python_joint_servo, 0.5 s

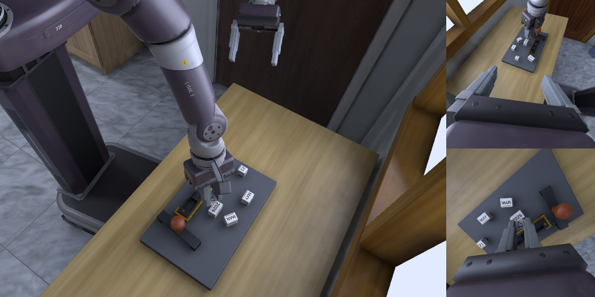R joints -6 61 27 73 -41 14 -97, 512 -174 877, 15 -15 -98, -60 -80 3, 19. L joints 18 54 15 96 75 55 7, 480 141 1027, 19 -77 -61, -98 -12 -16, 94. Torso joints 873. Base. Camera 623 -485 1546, -17 55 -82, 92 38 6
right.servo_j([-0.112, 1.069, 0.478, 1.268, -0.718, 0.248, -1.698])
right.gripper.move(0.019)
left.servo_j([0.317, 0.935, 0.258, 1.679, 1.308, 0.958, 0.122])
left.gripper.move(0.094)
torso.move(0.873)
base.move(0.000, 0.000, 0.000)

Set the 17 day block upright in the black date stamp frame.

right.servo_j([-0.273, 1.113, 0.515, 1.097, -0.613, 0.581, -1.029])
right.gripper.move(0.000)
